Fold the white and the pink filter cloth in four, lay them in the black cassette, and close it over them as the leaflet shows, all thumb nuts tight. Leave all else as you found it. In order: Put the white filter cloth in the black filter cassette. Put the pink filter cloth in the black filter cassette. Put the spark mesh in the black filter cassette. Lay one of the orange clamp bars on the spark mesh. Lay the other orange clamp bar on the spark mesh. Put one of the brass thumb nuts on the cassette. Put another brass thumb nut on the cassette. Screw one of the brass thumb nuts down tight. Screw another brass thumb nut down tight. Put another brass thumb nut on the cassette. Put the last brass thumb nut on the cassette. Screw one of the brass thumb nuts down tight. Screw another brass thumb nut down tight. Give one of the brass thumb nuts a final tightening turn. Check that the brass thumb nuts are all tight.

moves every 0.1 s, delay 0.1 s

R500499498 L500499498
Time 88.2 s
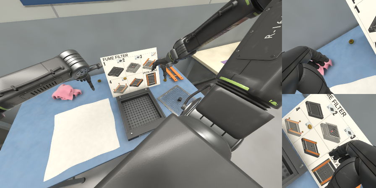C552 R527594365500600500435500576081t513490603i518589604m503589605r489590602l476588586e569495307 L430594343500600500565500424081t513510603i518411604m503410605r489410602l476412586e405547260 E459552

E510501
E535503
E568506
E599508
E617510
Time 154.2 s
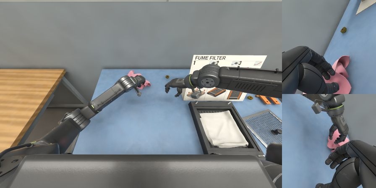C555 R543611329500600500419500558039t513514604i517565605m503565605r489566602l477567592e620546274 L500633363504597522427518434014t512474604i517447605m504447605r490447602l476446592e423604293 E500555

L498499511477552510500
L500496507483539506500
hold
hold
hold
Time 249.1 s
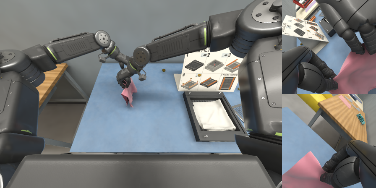C555 R479600332500600500400500501000t512532604i517544606m504544606r489539602l477540592e565525309 L479600360500600500400500501000t511470606i517458605m502458606r490461603l477460592e408550306 E500555

hold
hold
hold
hold
hold
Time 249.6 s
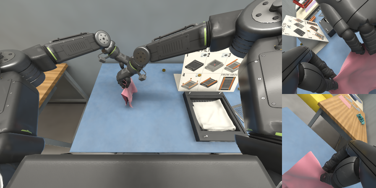C555 R479600332500600500400500501000t512532604i517544606m504544606r489539602l477540592e565525309 L479600359500600500400500501000t511470606i517458605m502458606r490461603l477460592e408550306 E500555

hold
hold
hold
hold
hold
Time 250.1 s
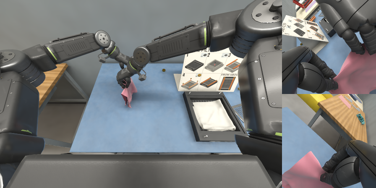C555 R479600332500600500400500501000t512532604i517544606m504544606r489539602l477540592e565525309 L479600359500600500400500501000t511470606i517458605m502458606r490461603l477460592e408550306 E500555

hold
hold
hold
hold
hold
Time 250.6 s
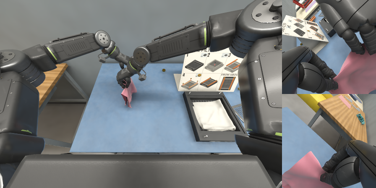C555 R479600332500600500400500501000t512532604i517544606m504544606r489539602l477540592e565525309 L479600359500600500400500501000t511470606i517458605m502458606r490461603l477460592e408550306 E500555

hold
hold
hold
R503503504 L503503504
R506506509 L506506510
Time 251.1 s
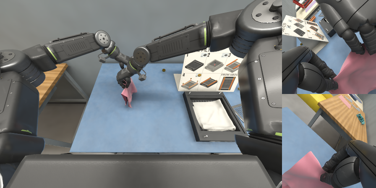C555 R479600332500600500400500501000t512532604i517544606m504544606r489539602l477540592e565525309 L479600360500600500400500501000t511470606i517458605m502458606r490461603l477460592e409551306 E500555

R510507515 L509506516
R513505519 L512504519501500501500
R514502521 L514502521
R514498520 L514499520
R512493514 L512493514
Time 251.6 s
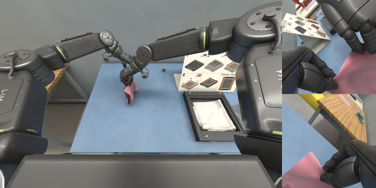C555 R483602339500600500400500501000t512532604i517544606m504544606r489539602l477540592e568531310 L483602366500600500400500501000t511470606i517458605m502458606r490461603l477460592e417553310 E500555

R509488507 L509487507
R505483499e504492496 L505482498
R501480492 L501480492e497488498
R498484484 L497484484
R495489479 L495489479
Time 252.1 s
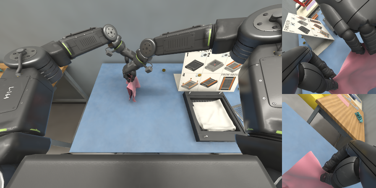C555 R485596341500600500400500501000t512532604i517544606m504544606r489539602l477540592e570528309 L485596368500600500400500501000t511470606i517458605m502458606r490461603l477460592e418549310 E500555

R494494475 L494494475
R493497474 L493497475
R495498480 L495498481
L497499488
hold
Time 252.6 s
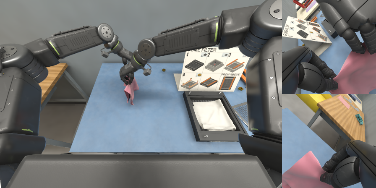C555 R483594333500600500400500501000t512532604i517544606m504544606r489539602l477540592e570523308 L483594361500600501400500501000t511470606i517458605m502458606r490461603l477460592e412547307 E500555

hold
hold
hold
hold
hold
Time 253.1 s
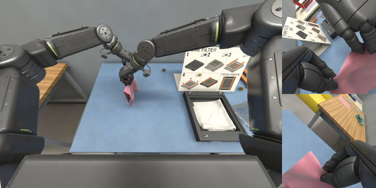C555 R483594332500600500400500501000t512532604i517544606m504544606r489539602l477540592e569523307 L483594359500600500400500501000t511470606i517458605m502458606r490461603l477460592e411547307 E500555

hold
hold
hold
hold
hold
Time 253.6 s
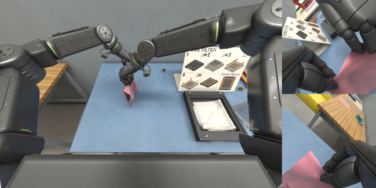C555 R483594332500600500400500501000t512532604i517544606m504544606r489539602l477540592e570523307 L483594360500600500400500501000t511470606i517458605m502458606r490461603l477460592e411547307 E500555

hold
hold
hold
hold
R500513497e497506504 L500513497
R500525496e494510506 L500525496
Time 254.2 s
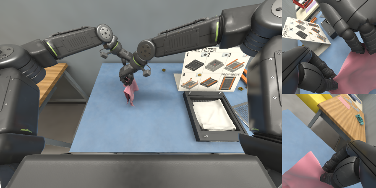C555 R483594332500600500400500501000t512532604i517544606m504544606r489539602l477540592e569523307 L483594360500600500400500501000t511470606i517458605m502458606r490461603l477460592e411548307 E500555

R499532499e492514508 L499532499
R498530505 L498530505
R495522514 L495522514
R494514522 L494513522500500500500
R493507528 L493507528
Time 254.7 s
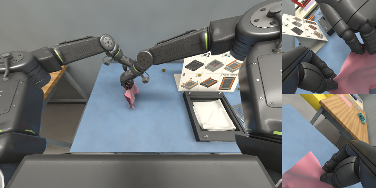C555 R482605334500600500400500501000t512532604i517544606m504544606r489539602l477540592e567528310 L482605361500600500400500501000t511470606i517458605m502458606r490461603l477460592e411553308 E500555

R494503530 L494503531
R495500531 L495500532
R496497531 L496497532
R498493529 L498493529
R499488525 L499488525
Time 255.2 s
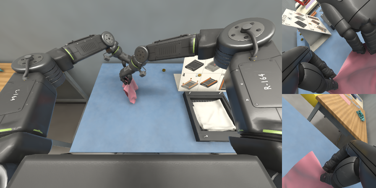C555 R479606347501600500400501501000t512532604i517544606m504544606r489539602l477540592e562538313 L480606374500600500400500501000t511470606i517458605m502458606r490461603l477460592e423556312 E500555

R501480518 L501480517
R502474511e497500501 L501474510e522487506
R502478505e500498500 L501478504e514488503
R501486501
hold
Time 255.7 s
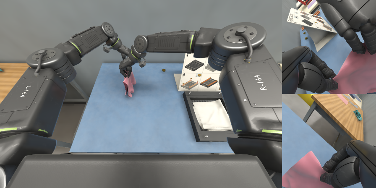C555 R479599353500600500400500501000t512532604i517544606m504544606r489539602l477540592e562538314 L480599380500600500400500501000t511470606i517458605m502458606r490461602l477460592e430553314 E500555

hold
hold
hold
L501499498
hold
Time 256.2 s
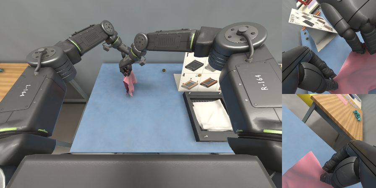C555 R479599353500600500400500501000t512532604i517544606m504544606r489539602l477540592e562538313 L480599381500600500400500501000t511470606i517458605m502458606r490461602l477460592e430553314 E500555

hold
R501498499
hold
hold
hold
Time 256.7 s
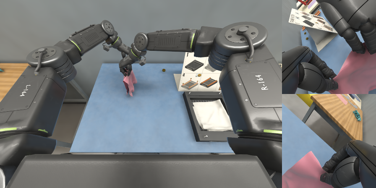C555 R480599353500600500400500501000t512532604i517544606m504544606r489539602l477540592e562538313 L480599381500600500400500501000t511470606i517458605m502458606r490461602l477460592e430553314 E500555

R500499498
hold
hold
hold
hold
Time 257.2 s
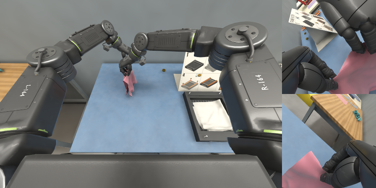C555 R479598353500600500400500501000t512532604i517544606m504544606r489539602l477540592e562538313 L480599381500600500400500501000t511470606i517458605m502458606r490461602l477460592e430553314 E500555

R500500478 L500500478
R500501457e513483494 L500501458
R500502440e516474490 L498501439e437494478
R500502435e512471489 L498501434e443493475
R500501450e507479492 L499501448
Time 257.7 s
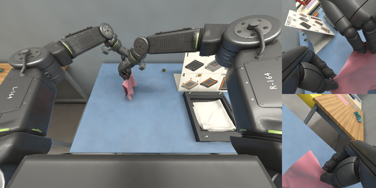C556 R479599341500600501400500501000t512532605i517544606m504544606r489539602l477540592e566530311 L480599369499600501400499501000t511470606i517458605m502458606r490461602l477460592e414551308 E500555

R501501471e503489496 L500501469
hold
hold
hold
hold
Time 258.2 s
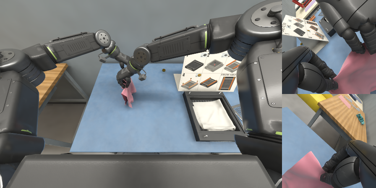C555 R479600333500600500400500501000t512532604i517544606m504544606r489539602l477540592e566527310 L479600360500600501400500501000t511470606i517458605m502458606r490461602l477460592e409550306 E500555

hold
hold
hold
hold
B500498500
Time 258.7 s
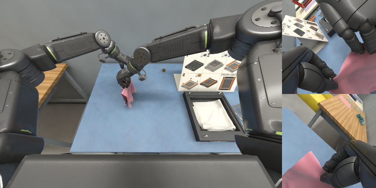C555 R479599332500600500400500501000t512532604i517544606m504544606r489539602l477540592e567527310 L479599359500600500400500501000t511470606i517458605m502458606r490461602l477460592e408550306 E500555

B498493500
B495485500
B493475500
R505498497500500501500 B491467500
B489459500
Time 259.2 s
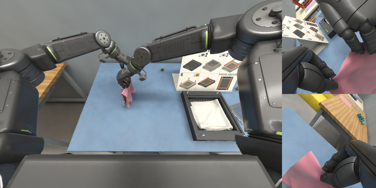C555 R480600332501600500400501501000t512532604i517544606m504544606r489539602l477540592e569527309 L480600359500600500400500501000t511470606i517458605m502458606r490461602l477460592e410550306 E500555

B487452500
B485446501
B483441501
B482437500
B482435500
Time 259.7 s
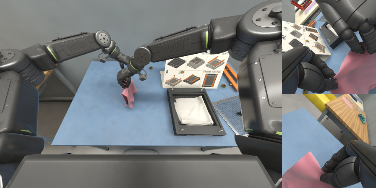C555 R480599332500600500400500501000t512532604i517544606m504544606r489539602l477540592e568528309 L480600359500600500400500501000t511470606i517458605m502458606r490461602l477460592e409550306 E500555

B481433501
B481432501
B481432500
B482434500
B482438500
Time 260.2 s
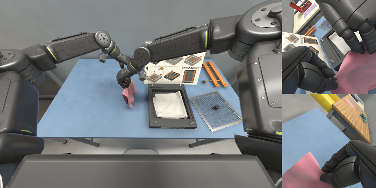C555 R479599332500600500400500501000t512532604i517544606m504544606r489539602l477540592e570528309 L479600359500600500400500501000t511470606i517458605m502458606r490461602l477460592e412550305 E500555

B484442500
B485447500
B487453501
B489461501
B491469500
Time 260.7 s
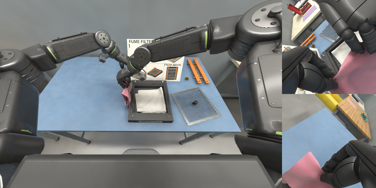C555 R479599332500600500400500501000t512532604i517544606m504544606r489539602l477540592e568528310 L479599360500600500400499501000t511470606i517458605m502458606r490461602l477460592e409550306 E500555

B493477500
B496485500
hold
hold
hold
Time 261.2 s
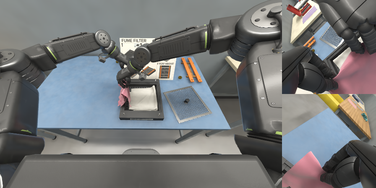C555 R479599333500600500400500501000t512532604i517544606m504544606r489539602l477540592e566528310 L479599360499600500400499501000t511470606i517458605m502458606r490461602l477460592e407550306 E500555

hold
hold
hold
hold
hold
